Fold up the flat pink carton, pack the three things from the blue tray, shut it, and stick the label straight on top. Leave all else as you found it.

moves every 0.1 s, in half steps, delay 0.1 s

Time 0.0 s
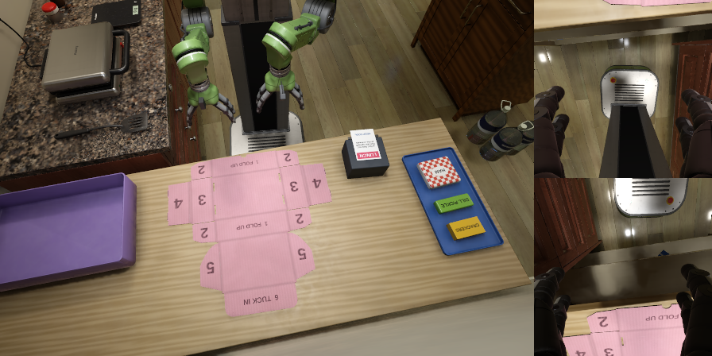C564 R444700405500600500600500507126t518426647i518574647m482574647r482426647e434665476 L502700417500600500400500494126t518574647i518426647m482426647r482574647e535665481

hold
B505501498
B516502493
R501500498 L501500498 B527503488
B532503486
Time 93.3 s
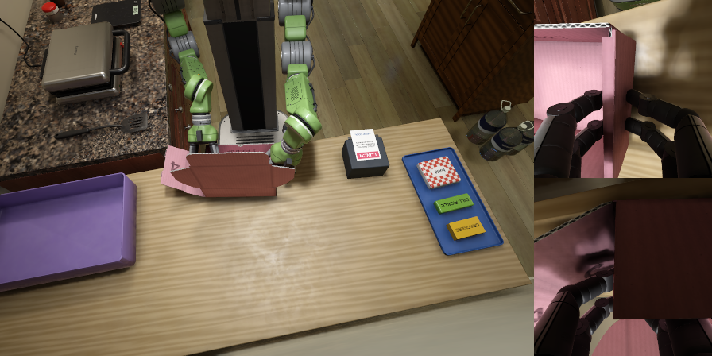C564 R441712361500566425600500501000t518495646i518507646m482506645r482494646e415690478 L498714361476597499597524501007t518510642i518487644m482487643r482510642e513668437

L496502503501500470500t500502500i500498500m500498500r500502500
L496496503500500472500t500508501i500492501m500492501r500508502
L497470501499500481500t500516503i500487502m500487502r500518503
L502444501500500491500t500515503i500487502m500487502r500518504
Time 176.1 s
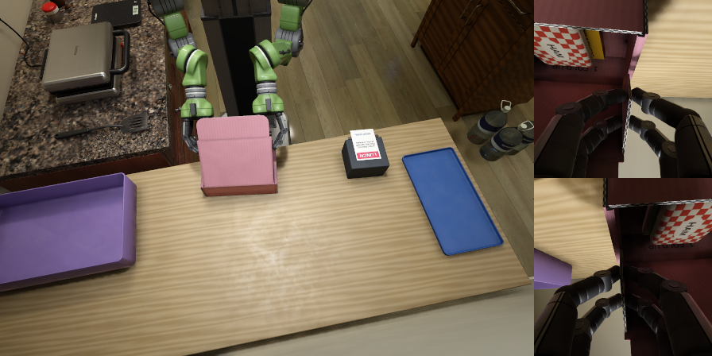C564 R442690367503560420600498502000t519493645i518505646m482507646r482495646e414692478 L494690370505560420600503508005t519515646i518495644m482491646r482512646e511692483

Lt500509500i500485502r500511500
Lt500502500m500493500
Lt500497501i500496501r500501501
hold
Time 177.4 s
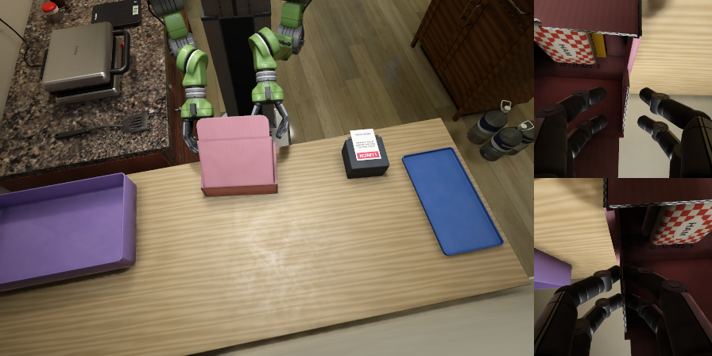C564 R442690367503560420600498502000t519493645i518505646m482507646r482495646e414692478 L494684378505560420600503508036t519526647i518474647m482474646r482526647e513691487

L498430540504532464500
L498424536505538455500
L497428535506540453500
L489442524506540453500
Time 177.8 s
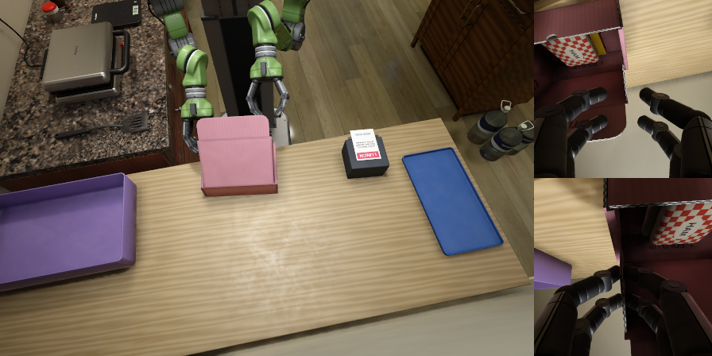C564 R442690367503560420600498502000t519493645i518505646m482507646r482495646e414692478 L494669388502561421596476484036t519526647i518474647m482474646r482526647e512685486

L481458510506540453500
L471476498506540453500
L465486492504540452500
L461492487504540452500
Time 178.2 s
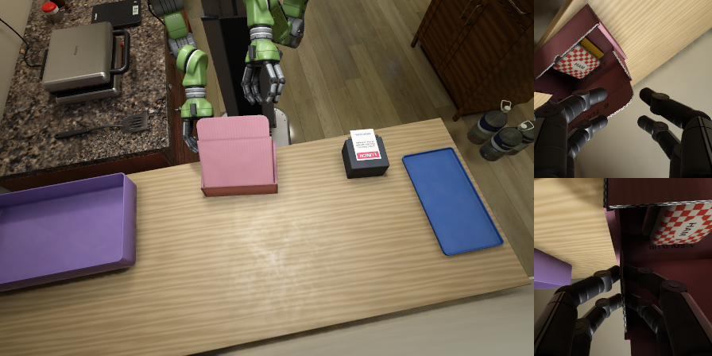C564 R442690367503560420600498502000t519493645i518505646m482507646r482495646e414692478 L490661390501564423577451460036t519526647i518474647m482474646r482526647e511680482

L459494486505540455500
L460494485505540455500
L460494485505540455500
L459494484505540455500
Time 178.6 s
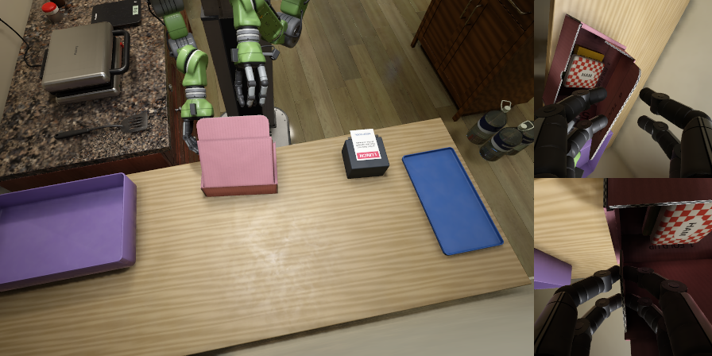C564 R442690367503560420600498502000t519493645i518505646m482507646r482495646e414692478 L481660387502567425541431440036t519526647i518474647m482474646r482526647e507675477

L462494486504538456500
L477496492501524473500
L492498498500510491500
Rm500454461r500541467
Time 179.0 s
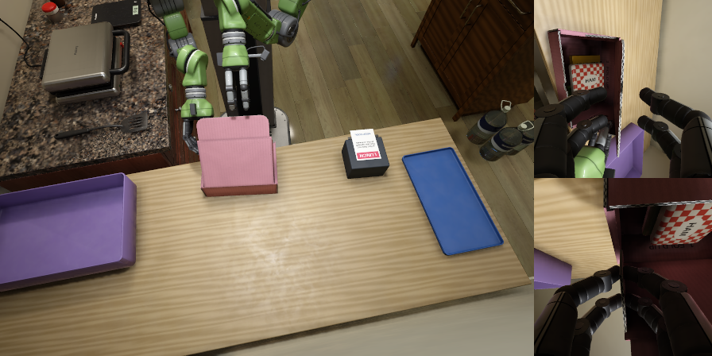C564 R442690367503560420600498503000t519493645i518505646m482507646r482495646e414692478 L474659383503569427503427432036t519526647i518474647m482474646r482526647e504670473

hold
hold
L501500503
Rt500517491i500476486m500473484r500524486 L502508497497500501500t500494500i500505500m500505500r500495500
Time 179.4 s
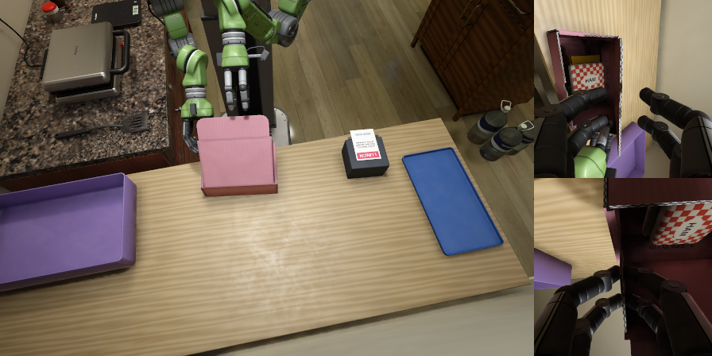C564 R442690367503560420600498503000t519493645i518505646m482507646r482495646e414692478 L474659383503569427503427431036t519526647i518474647m482474646r482526647e504670473

Rt500499500i500499500m500499500r500501500 L503524483494500499500
Ri500501500m500501500r500499500 L502536471491500500500t500494500i500505500r500495500
R502500501t500499500i500501500m500501500r500499500 L503542470491500500500t500494500i500505500m500505500r500495500
Rt500500499i500502499m500501499r500499499 L501532478493500501500t500494500i500505500m500505500r500495500
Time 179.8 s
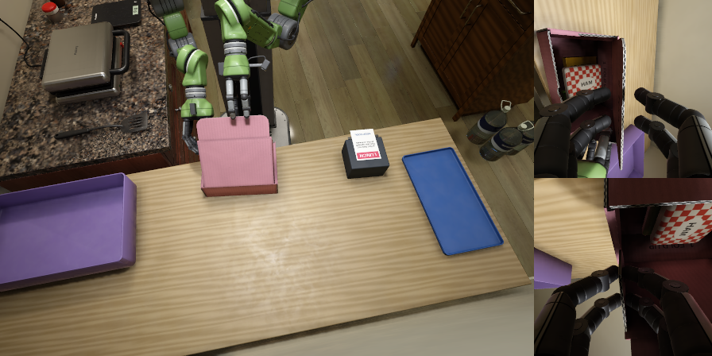C564 R442690367503560420600498502000t519490646i518507646m482509647r482493646e414692478 L474665379503565424502424435025t519519647i518479646m482478646r482521647e505674474

Rt500499499i500502499m500502499r500498499 L500514491t500494500i500505500r500495500
R501500503t500491500i500512501m500510500r500490500 Lt500494500i500505500m500505500r500495500
Rt500483500i500516501m500516500r500482500 Lt500494500i500505500m500505500r500495500
Rt500479500i500520501m500518500r500480501 Lt500500499i500505500m500505500r500495500
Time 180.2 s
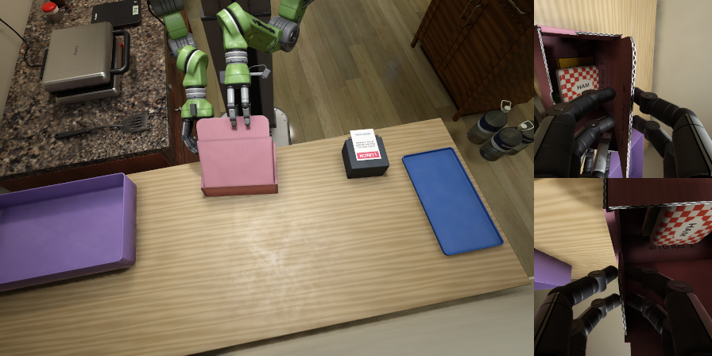C564 R442690367503560420600498502011t519485646i518512646m482514646r482487646e414692478 L474668376503563423502423437013t519513647i518484647m482484647r482516647e505677475

Rt500481500i500519500m500518500r500481500 L501500503t500501499i500505500m500505500r500495500
R499496502t500483500i500519500m500518500r500482500 Li500505500m500505500r500495500
Rt500491501i500514500r500487500 Li500505500m500505500r500499500
R500488516 Li500505500m500505500
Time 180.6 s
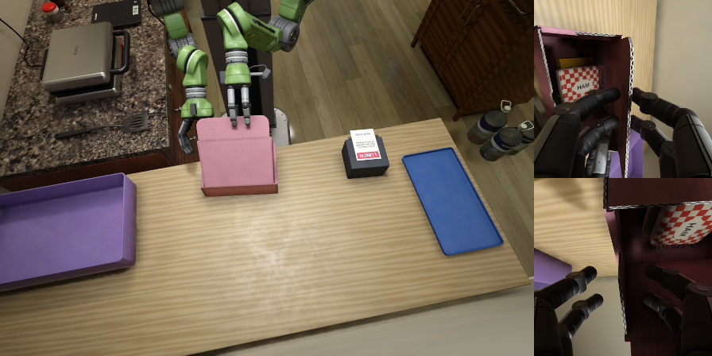C564 R442690367503560420600498502058t519461646i518535647m482535647r482465646e414692478 L475668376503564423502423437007t519513646i518490647m482489647r482512647e505677475

R500474537m500504500 Li500505500m500505500
R498462552 Lt500495498i500508496m500508496r500490496
R498458556 Lt500482491i500525485m500524485r500472485
R476468544 Lt500471482i500537470m500537471r500458470
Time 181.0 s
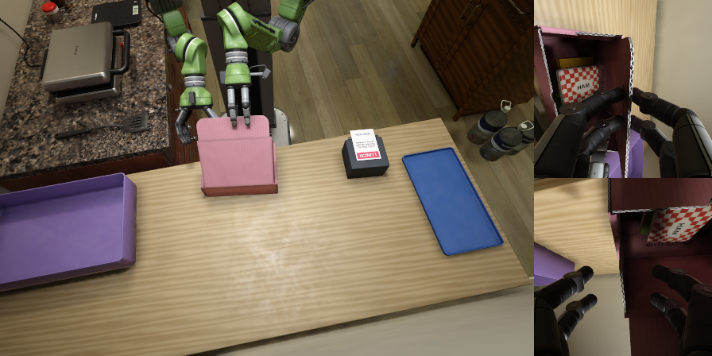C564 R441684375503560420600498502065t519459647i518540647m482541647r482460646e412691481 L475668376503564423502423436000t519512646i518496646m482496645r482511647e505677475

R436490524504500500500 Lt500470481i500540466m500539468r500455465
R405504511506500501500
R395508507507500499500 Li500539468
R414500486518500501500 Lm500538469
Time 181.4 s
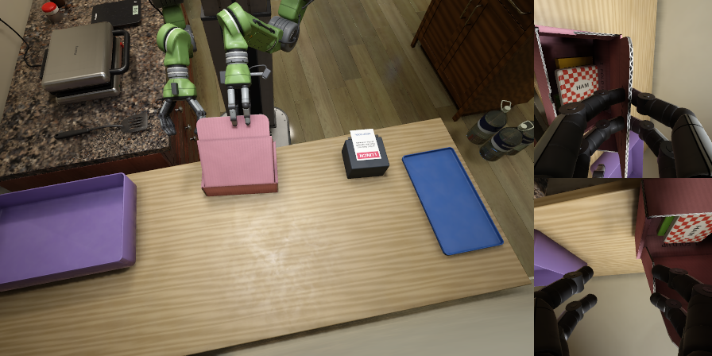C564 R427683380504562422600498503065t519459647i518540647m482541647r482460646e411690488 L475668376503564423503423436000t519509645i518497644m482497644r482509646e505677475

R451484449536500504500
R480472422550500505500
R498468418551500503500e505426315
R504468424547500501500
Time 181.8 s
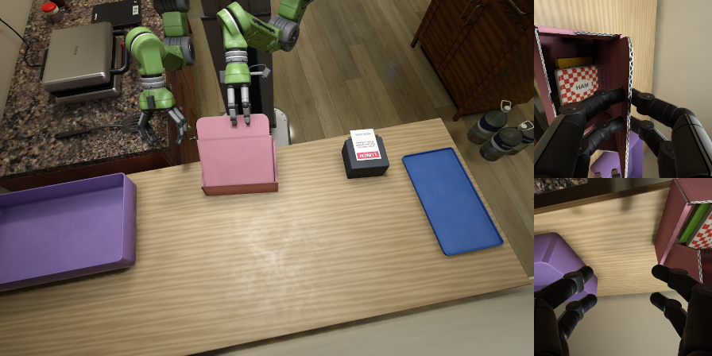C564 R417680369503581442600499503065t519459647i518540647m482541647r482460646e413684466 L475668377503564423503423437000t519509645i518497644m482497644r482509646e505677475

R511470428545500502500
R517476434545500502500
R524480433543498501500
R545492440538498501500
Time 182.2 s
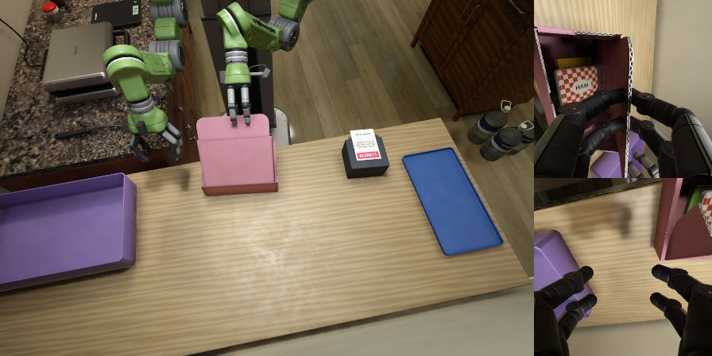C564 R420674351501597476600499503065t519459647i518540647m482541647r482460646e416656430 L475668377503563423503423437000t519509645i518497644m482497644r482509646e506676475

R579510457529500502500e538424436 Le500502500
R604524474520500502500
R614530484513500501500
R617536488510500499500
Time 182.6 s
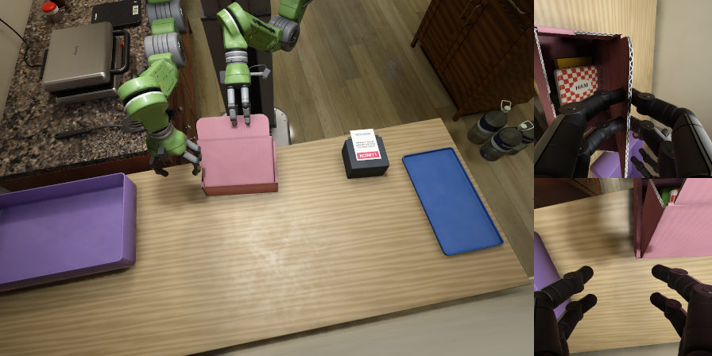C564 R436677345500600493600500503065t519459647i518540647m482541647r482460646e422645420 L475668376503563423503423437000t519509645i518497644m482497644r482509646e506676475

R616538489510500499500
R593546493507498499500
R554560498
R521568503501500498500
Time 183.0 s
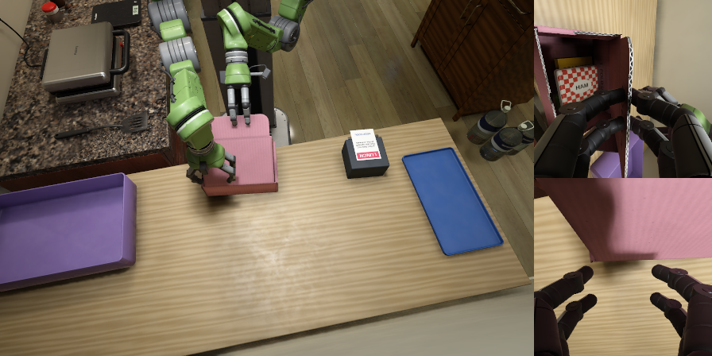C564 R457686342499600500600501504065t519459647i518540647m482541647r482460646e435645413 L475668377503564423503423437000t519509645i518497644m482497644r482509646e506677475

R506564506
R503544504 Lm500537470r500456465
R501520503498500499500
hold
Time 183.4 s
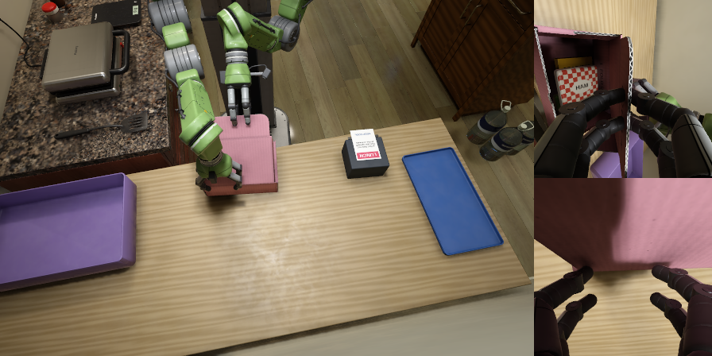C564 R458696342500600500600500503065t519459647i518540647m482541647r482460646e435651414 L475668377503564423503423436000t519509645i518497644m482497644r482509646e506677475

hold
hold
R502500505 L502514513464498498500
R504500509 L508526523427498496500
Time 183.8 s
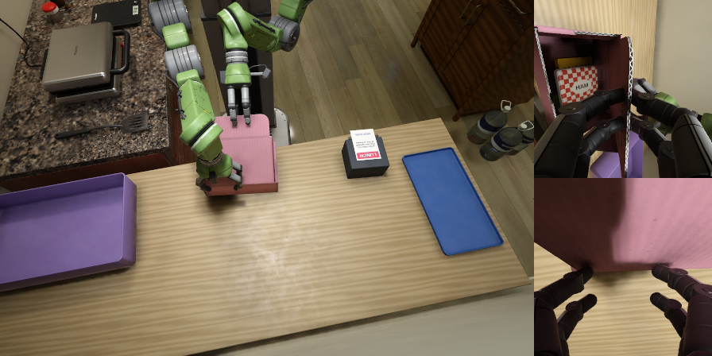C564 R458696342500600500600500503065t519459647i518540647m482541647r482460646e435651414 L475668376503561421503421439000t519509645i518497644m482497644r482509646e506677475

R505500512 L506532531414500498500
R504500509 L502532524423500498500
L496536519436502499500
R499502502 L493536512453502499500
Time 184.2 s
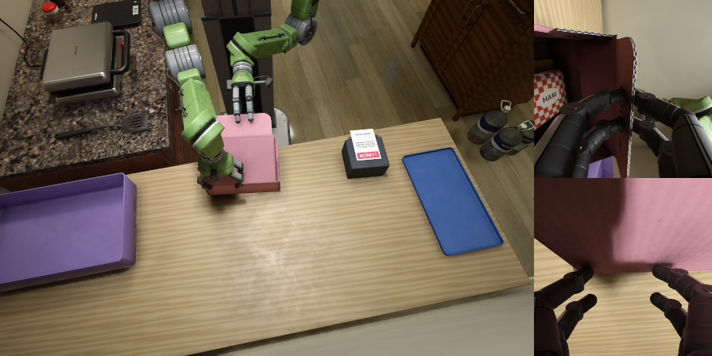C564 R459696343500600500600500504066t519459647i518541647m482541647r482460646e435652415 L476674381505506400501400494000t519510645i518497644m482497644r482509646e525688498

Rt500499499 L493536508464502498500t500470480i500538469m500537471r500456464
R498500503 L496534503470502499500
L496530500478502499500
Ri500501500 L497518498
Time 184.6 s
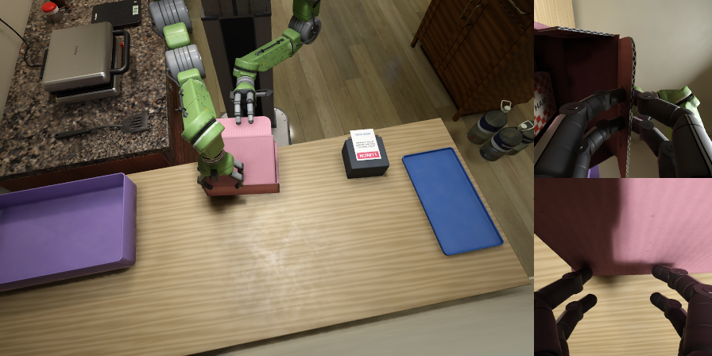C564 R459696344500600500600500503066t519458646i518540646m482541647r482460646e435652415 L475680383504484401500401516000t519510645i518497644m482497644r482509646e527690500

hold
Rt500501501
Li500537470m500536472
L498508495t500482491i500523486m500522487r500472484
R503504499 L503518490504500500500t500498499i500503499m500503499r500497499
